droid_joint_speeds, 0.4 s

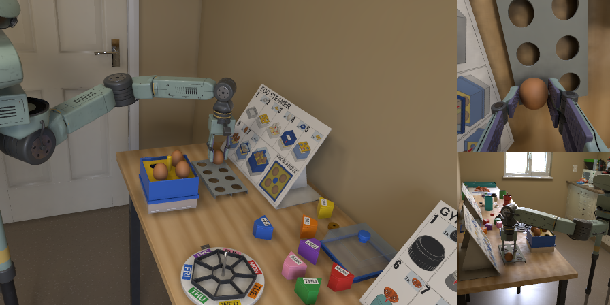R joints -30 100 86 74 81 97 64, 824 -86 48, 0 0 -100, -94 34 0, 42. Torso joints 617. Base. Camera 78 -1104 716, 55 70 -46, 82 -57 11

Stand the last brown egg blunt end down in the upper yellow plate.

[0.03, 0.12, -0.08, -0.10, -0.08, 0.12, 0.04, 0.68, 0.000, 0.000, 0.000, 0.000]
